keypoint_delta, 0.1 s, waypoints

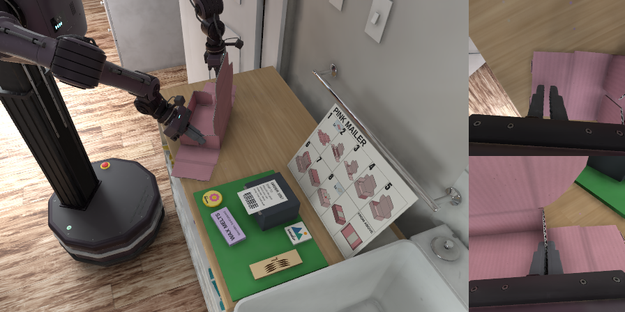R -105 847 844, 75 65 -14, -18 0 -98, 2. L -53 844 1163, 10 99 -6, -18 -4 -98, 8. Base. Camera 885, 0 74 67, 100 0 0

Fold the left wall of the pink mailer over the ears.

R499506499500499496502499505 L536508529486501498489500518 B500500501
